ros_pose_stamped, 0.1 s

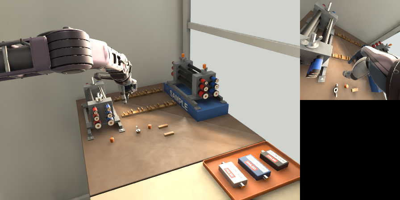R 568 -96 132, 0 0 -100, 69 73 0, 14, tips 12 21 104, 13 59 105, 6 37 62, -8 34 56, -18 33 50. Base. Camera 197 -841 529, 49 75 -44, 82 -57 -7
pose: {position: {x: 0.5679, y: -0.0962, z: 0.1322}, orientation: {x: -0.370, y: -0.929, z: 0.002, w: 0.000}}
gripper: {position: 0.0144}
thumb: {thumb_x: 0.0122, thumb_y: 0.0206, thumb_z: 0.1045}
index: {index_x: 0.0127, index_y: 0.0586, index_z: 0.1053}
middle: {middle_x: 0.0056, middle_y: 0.0365, middle_z: 0.0624}
ring: {ring_x: -0.0083, ring_y: 0.0337, ring_z: 0.0557}
little: {little_x: -0.0175, little_y: 0.0330, little_z: 0.0499}
base: {forward: 0.0000, left: 0.0000, turn_left: 0.000}

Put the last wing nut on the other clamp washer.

pose: {position: {x: 0.5723, y: -0.1059, z: 0.1205}, orientation: {x: -0.450, y: -0.893, z: 0.002, w: 0.001}}
thumb: {thumb_x: 0.0124, thumb_y: 0.0204, thumb_z: 0.1045}
index: {index_x: 0.0127, index_y: 0.0581, index_z: 0.1053}
ring: {ring_x: -0.0083, ring_y: 0.0336, ring_z: 0.0556}
little: {little_x: -0.0173, little_y: 0.0330, little_z: 0.0500}
base: {forward: 0.0000, left: -0.0001, turn_left: 0.000}
